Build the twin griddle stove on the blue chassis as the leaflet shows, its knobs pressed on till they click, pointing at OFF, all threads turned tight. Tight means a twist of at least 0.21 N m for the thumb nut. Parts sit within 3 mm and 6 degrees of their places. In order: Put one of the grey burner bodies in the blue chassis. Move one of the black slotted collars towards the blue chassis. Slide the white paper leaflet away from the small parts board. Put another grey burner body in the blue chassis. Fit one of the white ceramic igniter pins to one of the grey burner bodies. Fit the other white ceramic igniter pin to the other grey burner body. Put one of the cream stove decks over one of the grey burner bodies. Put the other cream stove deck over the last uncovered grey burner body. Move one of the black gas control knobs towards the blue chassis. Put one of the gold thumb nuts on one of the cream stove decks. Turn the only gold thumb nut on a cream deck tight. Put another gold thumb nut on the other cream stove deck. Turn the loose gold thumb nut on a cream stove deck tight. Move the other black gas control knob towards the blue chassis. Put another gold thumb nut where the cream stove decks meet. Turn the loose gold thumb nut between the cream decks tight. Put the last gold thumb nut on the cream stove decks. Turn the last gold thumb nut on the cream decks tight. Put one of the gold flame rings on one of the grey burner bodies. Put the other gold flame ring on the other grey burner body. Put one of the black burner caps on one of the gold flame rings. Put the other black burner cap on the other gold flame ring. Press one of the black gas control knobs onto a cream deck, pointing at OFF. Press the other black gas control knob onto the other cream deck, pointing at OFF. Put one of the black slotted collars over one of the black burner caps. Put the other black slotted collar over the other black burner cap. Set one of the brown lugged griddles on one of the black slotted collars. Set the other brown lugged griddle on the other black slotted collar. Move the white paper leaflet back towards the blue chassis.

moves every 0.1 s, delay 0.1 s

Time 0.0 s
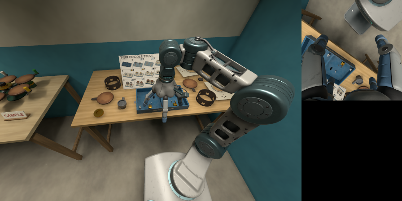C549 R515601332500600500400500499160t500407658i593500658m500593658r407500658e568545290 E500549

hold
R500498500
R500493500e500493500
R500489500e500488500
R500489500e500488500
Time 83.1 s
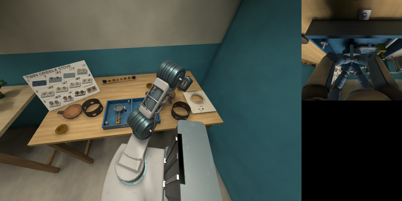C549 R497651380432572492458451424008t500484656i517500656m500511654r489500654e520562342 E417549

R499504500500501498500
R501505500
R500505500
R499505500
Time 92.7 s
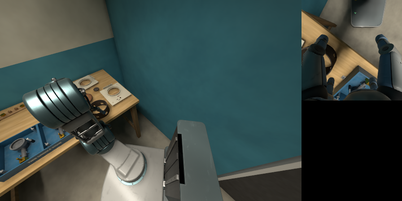C549 R400643334500600501421500439160t500407658i594500657m500593657r406500657e446545288 E417549

R498500499 B493501494
B502501491
B508501481
B514500466
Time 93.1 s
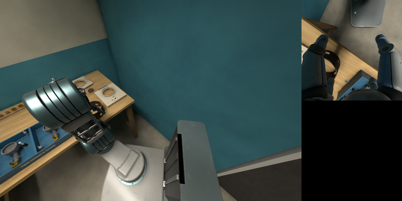C549 R400643334500600501421500438160t500407658i594500657m500593657r406500657e445545288 E417549

B519500452
R500501501 B523499442
B527499433
B531498426
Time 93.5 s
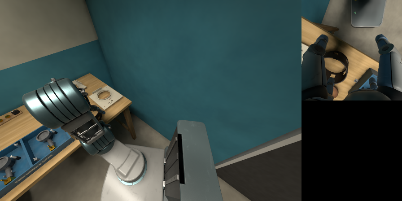C549 R401643334500600501421501439160t500407658i594500657m500593657r406500657e444545290 E417549

B533498421
B534498418
B534497419
B533497421
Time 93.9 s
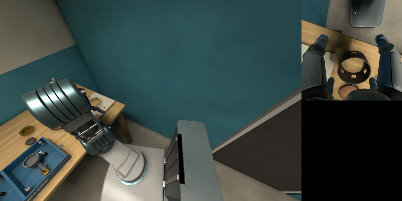C549 R401643334500600501421500439160t500407658i594500657m500593657r406500657e444545290 E417549

R500500501 B531497427
B528498436
B524498445
B519498457
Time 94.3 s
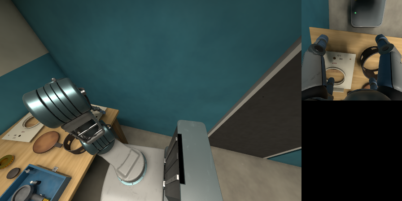C549 R401643335500600501421500439160t500407658i594500657m500593657r406500657e445545289 E417549

R500500499 B514499469
B508499484
R500499498 B505499495
B514499501
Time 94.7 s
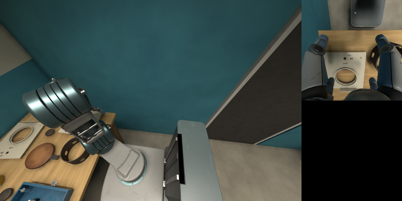C549 R401644334500600500421500439160t500407658i594500657m500593657r406500657e445545288 E418549

B529499502
B542499502
B547499502
R500500500 B544499502
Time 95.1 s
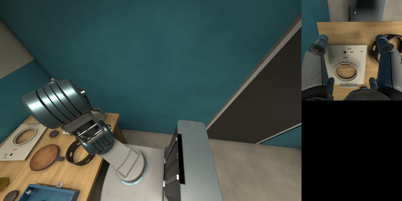C549 R401643334500600501421500439160t500407658i594500657m500593657r406500657e446545288 E417549

B533500502
B516500502
hold
hold
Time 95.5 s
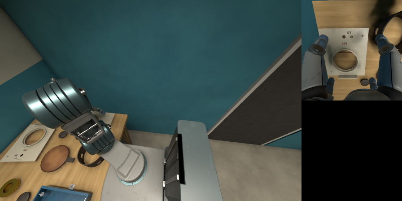C549 R401644334500600501421501439160t500407658i594500657m500593657r406500657e446545288 E418549

hold
hold
hold
hold
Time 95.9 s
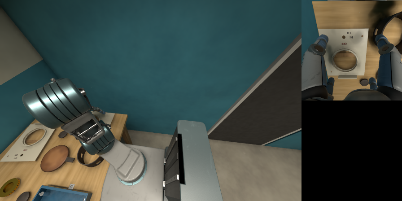C549 R400643334500600501421500439160t500407658i594500657m500593657r406500657e446545288 E417549

hold
hold
E504500
E521502
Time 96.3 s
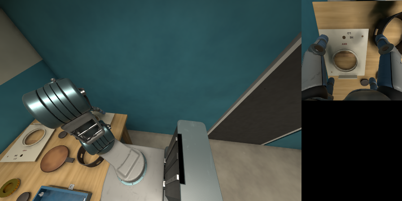C549 R400643334500600501421500439160t500407658i594500657m500593657r406500657e445545288 E418549

E550504
E583507
E613510
E635512
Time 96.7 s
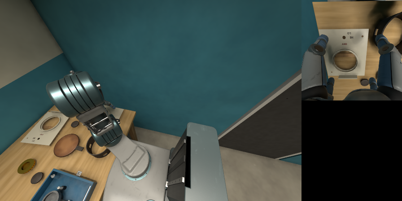C550 R428643355500600501409500458160t500407658i594500657m500593657r406500657e461545300 E431550

E647513
E648513
E639512
E618510
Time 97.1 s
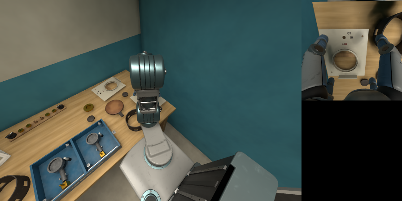C553 R516642374501600500402500520160t500407658i594500657m500593657r406500657e510544310 E467553

E589508
E554505
hold
hold
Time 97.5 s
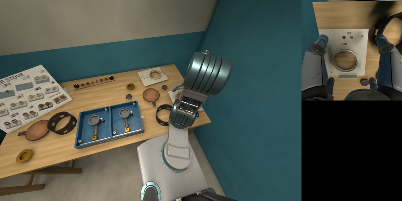C555 R568641359501600500416500554160t500407658i594500657m500593657r406500657e539543302 E488555

hold
hold
hold
hold
R505511514
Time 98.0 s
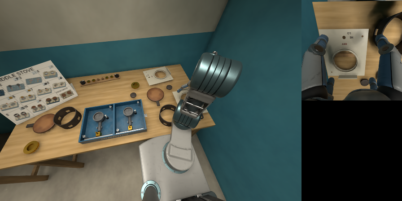C555 R570641358501600500417500556160t500407658i594500657m500593657r406500657e541543301 E489555

R509523528
R512533536
R511537534500499500500
R508535523
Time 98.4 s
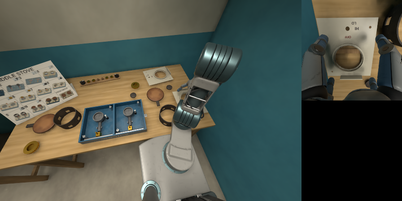C555 R574653371500600499417501555160t500407658i594500657m500593657r406500657e550544320 E489555

R504530512
R501517503
R500506500501500500500
hold
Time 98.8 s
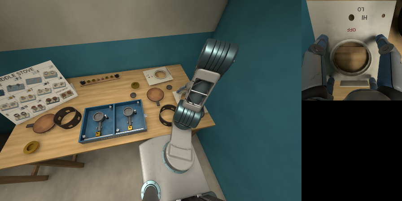C555 R575661374500600499416501555160t500407658i594500657m500593657r406500657e553546327 E489555

hold
R501505500t500512500i487500500m500488500r512500500
R501509500
R501510501t500510500i488500500m500489500r511500500
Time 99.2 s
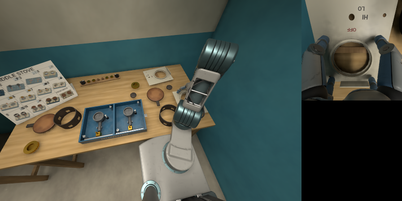C555 R576663374500600500417500555149t500416658i584500658m500585658r415500658e554547328 E489555

R500507501t500510500i489500500m500489500r511500500
Rt500511500i488500500m500488500r511500500
Rt500511500i488500500m500488500r512500500
R500503500t500503500i494500501m500494501r506500501
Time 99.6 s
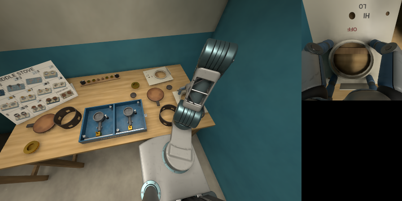C555 R576664374500600500417500555130t500426658i574500657m500575657r425500657e554547329 E489555

Rt500510501i483500501m500483501r517500501
Rt500517500i471500500m500472500r527500500
Rt500520500i467500499m500469499r530500499
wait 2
R500489500500500500500
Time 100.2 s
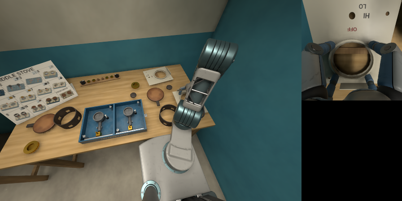C555 R576664374500600500416500555124t500429658i572500658m500571658r429500658e555547329 E489555

R498474500
R492457498
R482448496
R467451494
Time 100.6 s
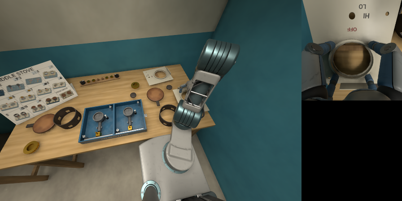C555 R574655374500600501417500555123t500429658i572500658m500571658r430500658e551544322 E489555

R453461492
R442475490
R438487489
R436496489m501471499r528499499
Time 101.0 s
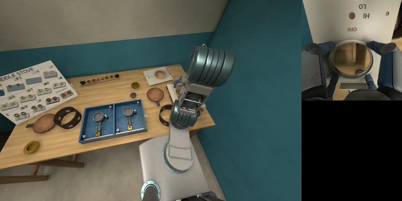C555 R557639370500600501417500555123t500429658i572500658m500571658r430500658e538542307 E489555

R436500489m501471499r528499499
R435502489m501471499r528499499
R436502488i468499498m502471499r528499499
R436502486i468499498m502471499r528499499
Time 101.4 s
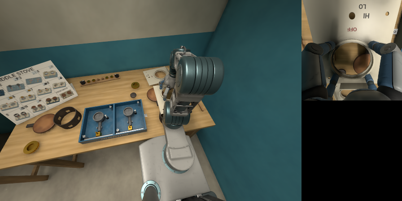C555 R527639365501600501417500555123t500429658i572500658m500571658r430500658e527543298 E489555

R437502485i468499498m502471499r528499499e478500493
R438502482i468499498m502471499r528499499
R439502479i468499498m502471499r528499499
R441502475i468499498m502471499r528499499
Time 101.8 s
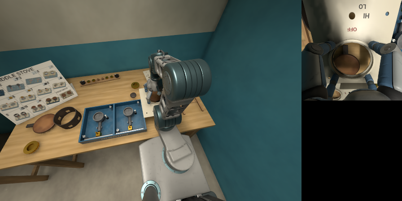C555 R501640358501600501417500555123t500429658i572500658m500571658r430500658e519543295 E489555

R442502473i468499498m502471499r528499499
R443504471i468499498m502471499r528499499
R444505471i468499498m502471499r528499499
R451508474i469499498m502471499r528499499
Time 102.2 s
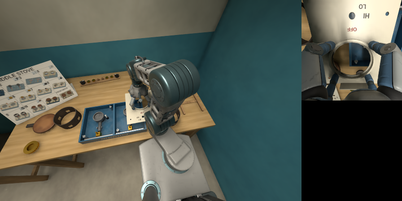C555 R479641348501600501417500555123t500429658i572500658m500571658r430500658e513543293 E489555

R459512478i469499498m503471499r528498499
R473516486i468498498m503471499r528498499
R485517493i469498498m503471499r528498499
R495511498i469498498m503471499r528498499
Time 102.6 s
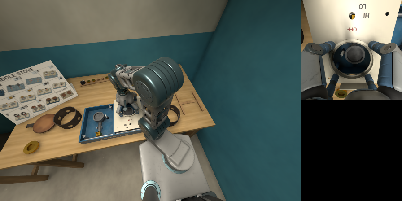C555 R462647339501600501417500555123t500429658i572500658m500571658r430500658e504542294 E489555

Ri469498498m503471499r528498499
Ri469498498m503471499r528498499
R501498500i469498498m503471499r528498499
Ri469498498m503471499r528498499
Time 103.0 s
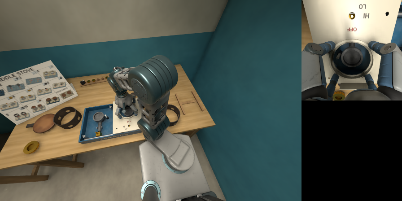C555 R460650338500600500416500555123t500429658i572500658m500571658r430500658e502543296 E489555

R501500500i469498498m503471499r528498499
R501503500i469498498m503471499r528498499
R500504500i469498498m504471499r528498499
R500505500i469498498m504471499r528498499
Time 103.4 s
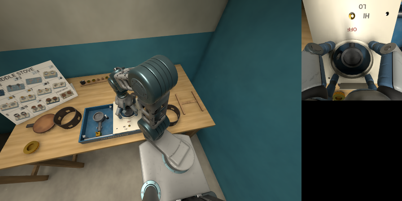C555 R460651338500600500416500555123t500429658i572500658m500571658r430500658e501542296 E489555

R500505500499500500500i468498498m504471499r528498499
R501505500i468498498m504471499r528498499
R501504500i468498498m504471499r528498499
R500505499i468498498m504471499r528498499
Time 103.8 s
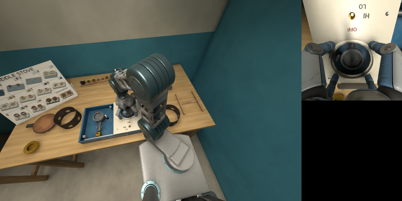C555 R460653338500600500417500555123t500429658i572500658m500571658r430500658e500543298 E489555

R500505500i468498498m504471499r528498499
R500505500i468498498m504471499r528498499
R500503500i468498498m504472499r528498499
R500499500i468498498m504472499r527498499
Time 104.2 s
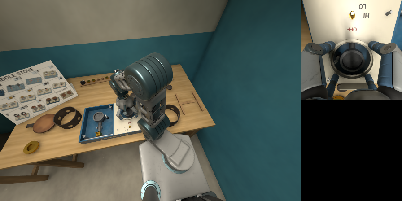C555 R460655338500600500417500555123t500429658i572500658m500571658r429500658e499543299 E489555

Ri469498499m504472499r527498499
R500499500i468498498m504472499r527498499
Ri468498498m504472499r527497499
Ri468497498m504472499r527497499
Rt501519500i468497498m504472499r527497499
Rt500515501i474498500m503477500r522498500
Rt500506501i490499501m501491501r508499501
Rt500499500i501500500m500501500r499500500
R500498500t500497500i503500500m500503500r497500500
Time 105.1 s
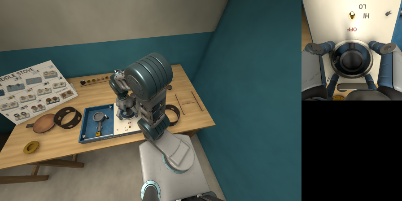C555 R460655338500600500416500555126t500428658i573500658m500572658r428500658e499543299 E489555

R500496500t500495500i505500500m500505500r495500500
R500486500t500484500i515500500m500515500r484500500
R502475502t500484501i519500500m500520500r480500500
R509473514t500486499m500515499
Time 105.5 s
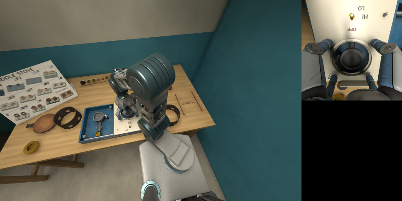C555 R460649338500600500417500555154t500413658i587500658m500586658r414500658e502543296 E489555

R518478530m500507499
R527488547500499499500
R533496556t500499500m500501500
R536502560500498500500
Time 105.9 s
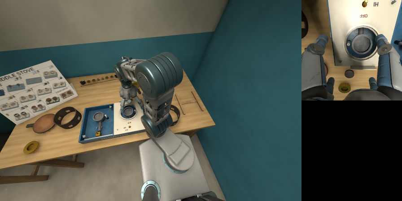C555 R470643355500600500416500554160t500407657i594500658m500593657r406500658e505543304 E489555

R536506560
R535507560501498500500
R535507560501497500500
R535507560501497500500
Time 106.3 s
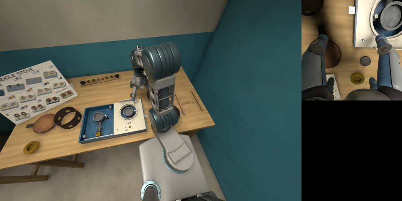C555 R483645378500600499414500552160t500406657i594500658m500594657r406500658e507544318 E489555

R535507560501497500500
R535507560502497500500
R535507560502497500500
R535507560501497500500
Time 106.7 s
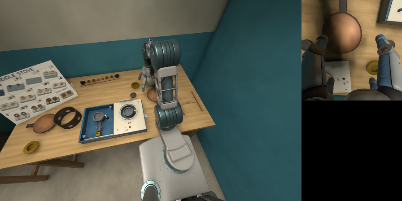C555 R500649406500600500412500547160t500406657i594500658m500594657r406500658e514553342 E489555

R534507560501498500500
R534508560502498500500
R533509559
R528511550501499500500
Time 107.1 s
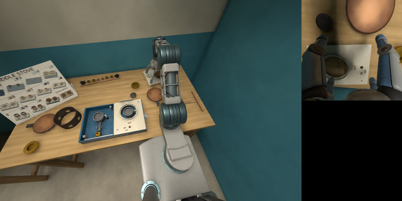C555 R514652431500600500410500544160t500406657i594500658m500594657r406500658e522570361 E489555

R521512540501499500500
R516512532
R511516523
R507520514
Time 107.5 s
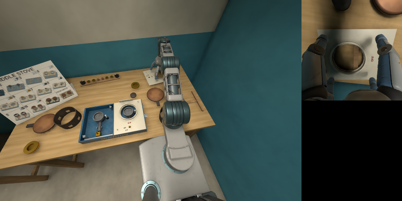C555 R522657444500600500410500543160t500406657i594500658m500594657r406500658e527592372 E489555

R502514507
hold
hold
hold
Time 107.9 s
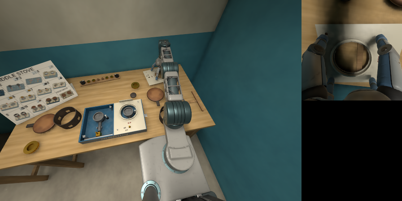C555 R523661446500600501410500543160t500406657i594500658m500594657r406500658e527598374 E489555

hold
R500505501500499500500t500512500i488500500m500488500r512500500
R500510501
R500511501t500511499i490500499m500489499r510500499
R500507500t500511500i491500499m500489500r509500499
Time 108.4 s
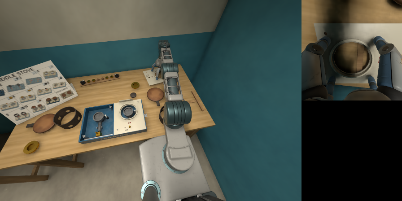C555 R523664446500600501410500543147t500418658i584500658m500583658r416500658e527600374 E489555

R500504500t500512500i489500500m500488500r511500500
Rt500511500i488500500m500488500r512500500
Rt500506500i489500500m500495500r505500500
Rt500501500i494500500m500499500r499500500
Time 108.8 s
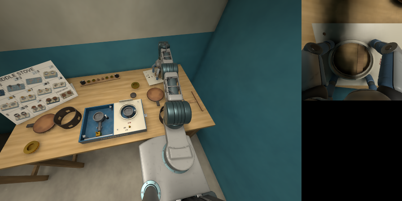C555 R523664446500600501410500543127t500427657i577500657m500574657r426500658e527600374 E489555

R500503501501500500500i494500500
Rt500509501i489500501m500488501r512500501
Rt500517500i477500501m500475500r525500500
R500503502t500524499i467500499m500465498r534500498
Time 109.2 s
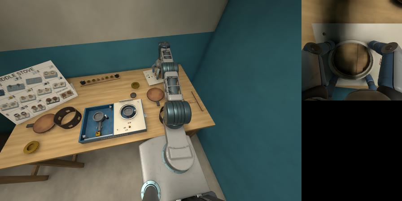C555 R523664446500600501410500543125t500428657i572500657m500572657r427500658e527598374 E489555

hold
Rt500522500i469500499
R499495501t500520500i471500500m500469499r529500499
R498481499500498500500t500519500i473500500m500470499r528500499
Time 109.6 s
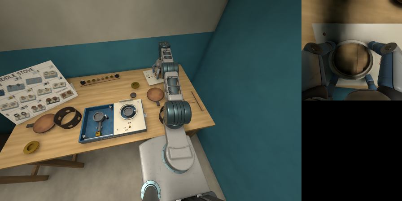C555 R523664446500600501410500543123t500430657i571500657m500572657r428500658e527598374 E489555

R493467494501496500500m500471499r527500499e491473494
R485461484501495500500m500469499r528500499e482452484
R475462475500493500500i472500499r529500499e479444476
R465469465500491500500e476443469
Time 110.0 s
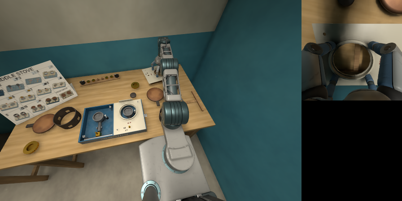C555 R519652442500600501407499537123t500430657i571500658m500572657r428500658e522581367 E489555

R460479457500490500500e474447463
R454488450499488500500e473455461
R453493449499486500500
R454497450499484500500
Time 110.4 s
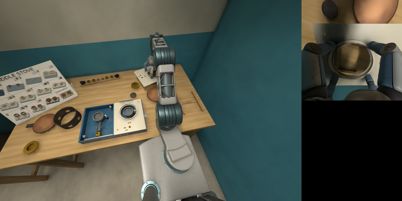C555 R504645426500600502403499524123t500430657i571500658m500572657r428500658e514565355 E489555

R454498451499482500500
R453498451499480500500
R453497451499478500500
R453497451499477500500
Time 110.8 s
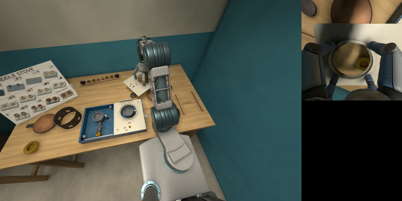C555 R482644403500600502400500495123t500430657i571500658m500572657r428500658e502553336 E489555

R453497451499477500500
R453498451499477500500
R454498451499476500500
R454497451499477500500
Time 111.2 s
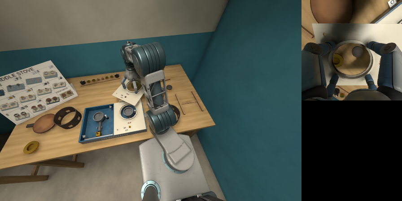C555 R462644382500600501408500461123t500430657i571500658m500572657r428500658e495548324 E489555

R453497451499479500500
R453497451499481500500
R453498451499482500500
R454498452499484500500
